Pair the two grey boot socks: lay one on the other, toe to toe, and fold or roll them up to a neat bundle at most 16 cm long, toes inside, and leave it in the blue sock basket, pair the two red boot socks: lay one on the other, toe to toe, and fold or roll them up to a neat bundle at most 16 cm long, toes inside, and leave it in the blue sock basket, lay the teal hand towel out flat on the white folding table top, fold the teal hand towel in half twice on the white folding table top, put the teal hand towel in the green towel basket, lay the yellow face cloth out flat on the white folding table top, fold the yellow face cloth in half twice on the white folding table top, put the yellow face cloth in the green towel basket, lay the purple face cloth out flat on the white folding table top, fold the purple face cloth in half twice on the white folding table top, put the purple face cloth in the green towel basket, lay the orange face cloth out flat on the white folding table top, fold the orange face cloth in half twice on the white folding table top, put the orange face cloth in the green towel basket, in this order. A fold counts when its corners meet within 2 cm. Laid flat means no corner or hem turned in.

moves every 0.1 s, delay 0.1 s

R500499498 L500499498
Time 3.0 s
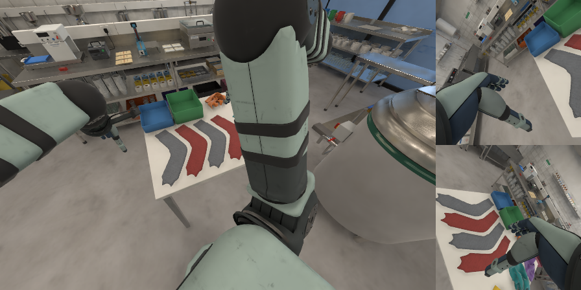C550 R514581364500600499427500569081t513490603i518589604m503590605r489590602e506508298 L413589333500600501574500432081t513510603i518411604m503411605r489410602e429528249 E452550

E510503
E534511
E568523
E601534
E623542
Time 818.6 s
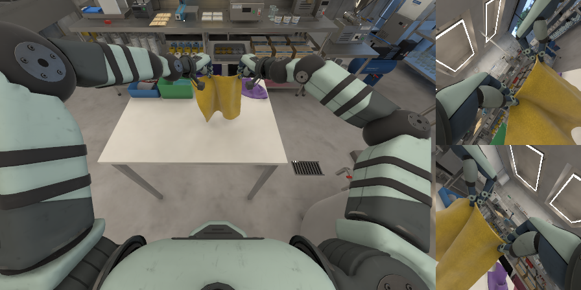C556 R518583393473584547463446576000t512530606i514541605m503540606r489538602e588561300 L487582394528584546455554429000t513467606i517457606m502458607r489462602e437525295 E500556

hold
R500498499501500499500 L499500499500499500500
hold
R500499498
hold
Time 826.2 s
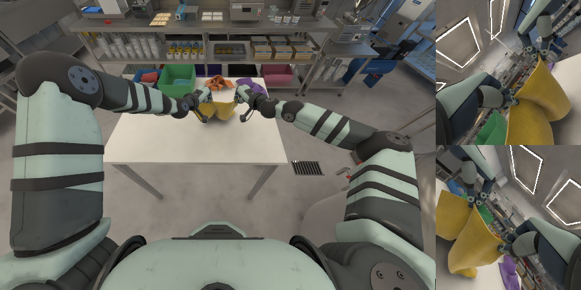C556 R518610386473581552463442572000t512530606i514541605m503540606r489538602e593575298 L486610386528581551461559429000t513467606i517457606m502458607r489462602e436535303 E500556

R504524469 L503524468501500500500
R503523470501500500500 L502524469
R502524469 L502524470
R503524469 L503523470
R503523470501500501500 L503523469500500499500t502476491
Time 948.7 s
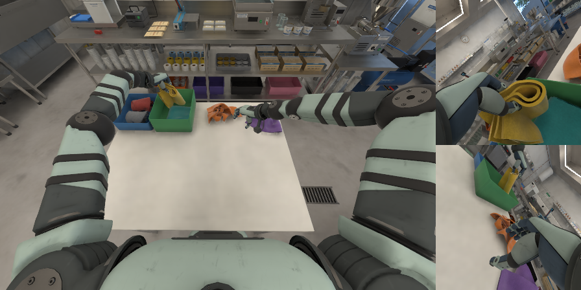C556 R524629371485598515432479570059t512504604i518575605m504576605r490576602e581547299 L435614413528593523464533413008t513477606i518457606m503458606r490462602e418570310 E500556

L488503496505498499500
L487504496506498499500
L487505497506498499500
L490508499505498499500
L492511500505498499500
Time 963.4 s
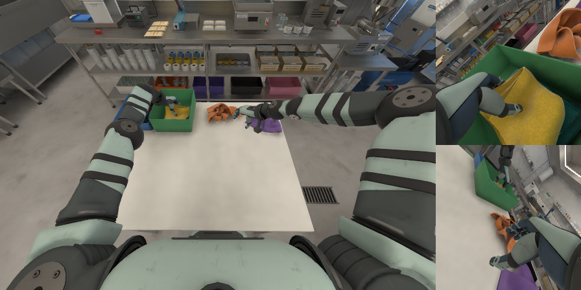C556 R524629371485598515432479570059t512504604i518575605m504576605r490576602e581547299 L439640402523597489478494403044t512486607i517429607m503431607r489434605e432580313 E500556

L500497497501500499500t500520494r500487498
L501497497t500514495m500496499r500492498
L501497496t500503499m500499499
Lt500496501i500501500m500499499r500499499
L500497496t500489504i500503501m501500500r500504500
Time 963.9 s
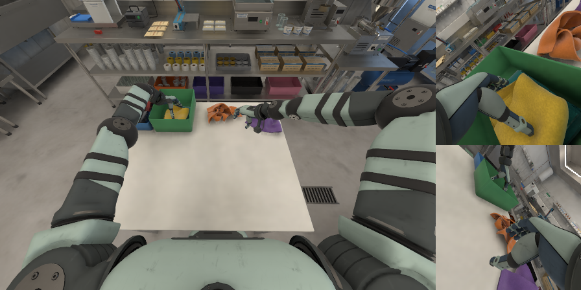C556 R524629371485598515432479570059t512504604i518575605m504576605r490576602e581547299 L439639402524596489478495403081t513516601i517413605m503413605r489412602e429578313 E500556

Lt500488503i500505501m500501500r500506500
L500498497t500490503i500505501m500504500r500508500
L500498498t500495501r500505500
Lt500499500r500503500
Lt500501500
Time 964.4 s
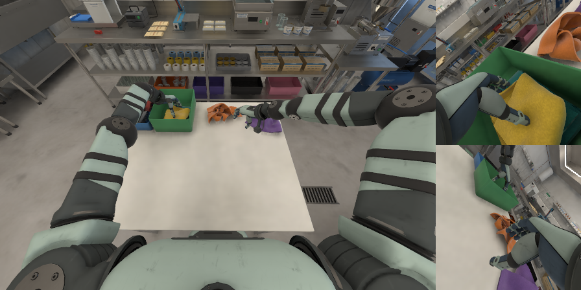C556 R524629371485598515432479570059t512504604i518575605m504576605r490576602e581547299 L439639402524596489478495403073t513503605i517419606m503415605r489420602e429578313 E500556

L500499497501500500500r500502500
L500498497
Li500499499
L501498497t500501499
hold
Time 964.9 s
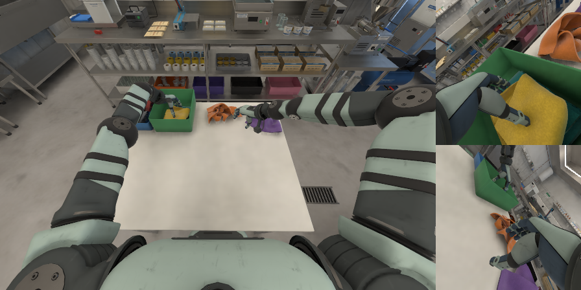C556 R524629371485598515432479570059t512504604i518575605m504576605r490576602e581547299 L439638402524596490478495403074t513504605i517419606m503416605r490422602e429578313 E500556

L501499497t500501500
Lm500501500
L500498497501500500500t500499500i500501500r500501500
L500498497
hold
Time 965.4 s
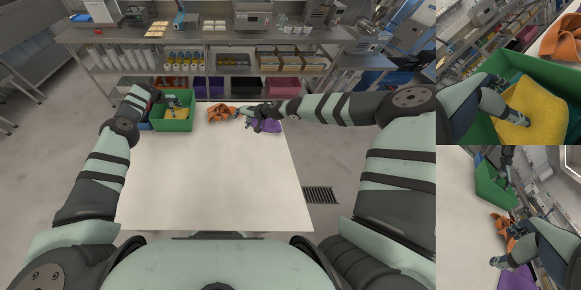C556 R524629371485598515432479570059t512504604i518575605m504576605r490576602e581547299 L440638403524597490478496403075t513505605i517418605m503417605r490422602e430578313 E500556

L500499497
Lm500501500r500501500
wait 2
Lt500499500i500501500
hold
L501498495
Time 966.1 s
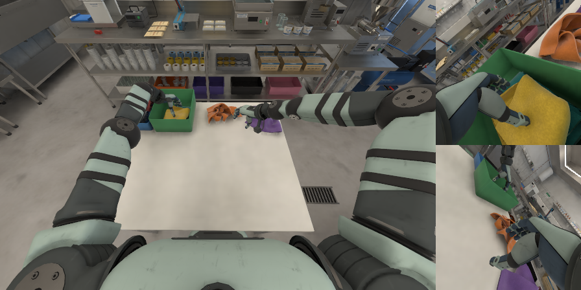C556 R524629371485598515432479570059t512504604i518575605m504576605r490576602e581547299 L439638403524597491478496403073t513504605i517419605m503418605r490424602e431579313 E500556

L501498494m500501500r500501500
hold
hold
hold
L500499499502499500500
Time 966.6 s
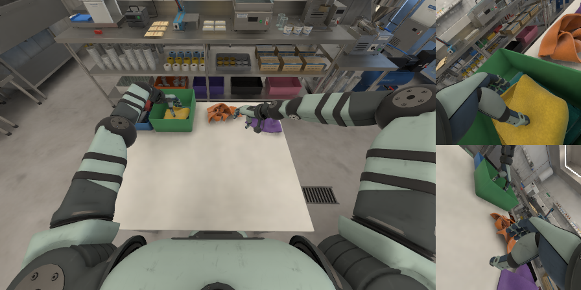C556 R524629371485598515432479570059t512504604i518575605m504576605r490576602e581547299 L439638402524597491478496403071t513503605i517420605m503418605r490424602e429577313 E500556

L500499502504499500500
L500498505508499500500
L500496507511499500500
L500490506511499500500
L500485504509499500500t499501500i500497500m500499500r500493500
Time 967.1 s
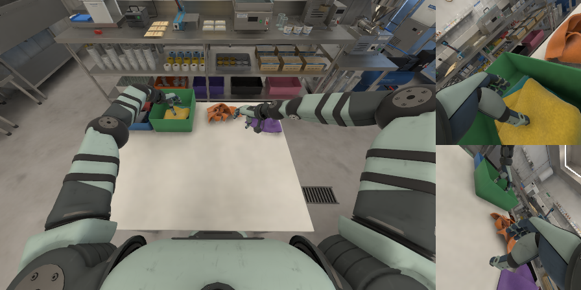C556 R524629371485598515432479570059t512504604i518575605m504576605r490576602e581547299 L439637406524597503480508402071t513503605i517420605m503418605r490424602e424576312 E500556

L500480501506500500500t500505500i500494500m500496500r500489500
L500479498504501500500t500506499i500496500m500494500r500491500
L499479496501501500500r500495500
L498481494499501500500i500498500r500497500
L497483493498502500500i500499500
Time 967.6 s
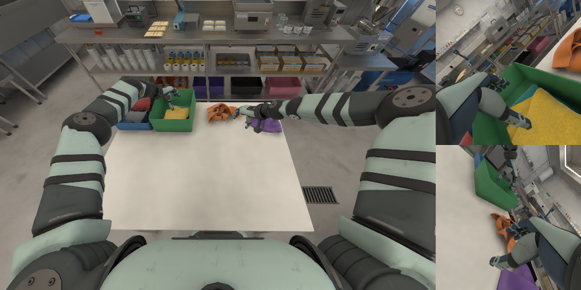C556 R524629371485598515432479570059t512504604i518575605m504576605r490576602e581547299 L439627407524596510479515403081t513508604i517415605m503413605r490414602e416570310 E500556

L497485492i500499500
L498489492499501500500i500499500
L498492494
hold
hold
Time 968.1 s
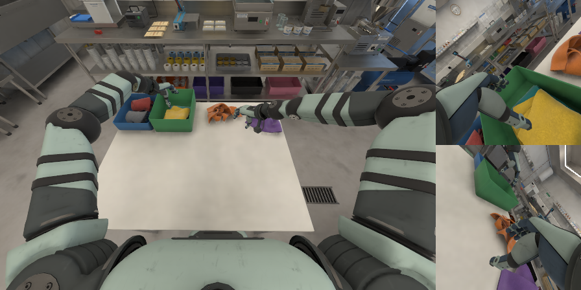C556 R524629371485598515432479570059t512504604i518575605m504576605r490576602e581547299 L438621405525597508477514404081t513509604i518413605m503412605r490412602e414565308 E500556

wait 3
L500499499
hold
L500500499
hold
hold
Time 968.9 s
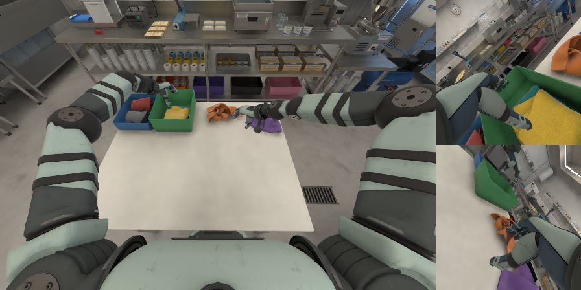C556 R524629371485598515432479570059t512504604i518575605m504576605r490576602e581547299 L438622405525597508477513404081t513509604i518413605m503412605r490412602e414565308 E500556

L502500498t500495501i500502500m500502500r500501500
L502502498t500492501i500505501m500506500r500505500
L503504498499499500500t500489500i500508500m500509500r500508500
L504507498t500488500i500509500m500511500r500510500
L505509498499498500500t499494500i500510500m500511500r500511500
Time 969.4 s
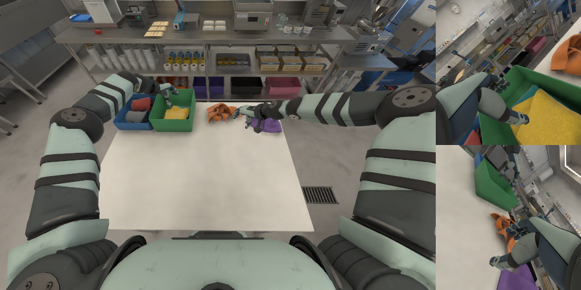C556 R524629371485598515432479570059t512504604i518575605m504576605r490576602e581547299 L439623405524597507478513403068t513499605i517420606m503419605r490418602e415566309 E500556

L505510498499497500500t499496500i500504500m500505500r500505500
L506510498499497500500t500497500i500505500m500505500r500505500
L505511498499498500500i500501500m500501500r500503500
L504511498499498500500t501491500i500504500m500503500
L504511498499498500500t500499500i500502500m500501500
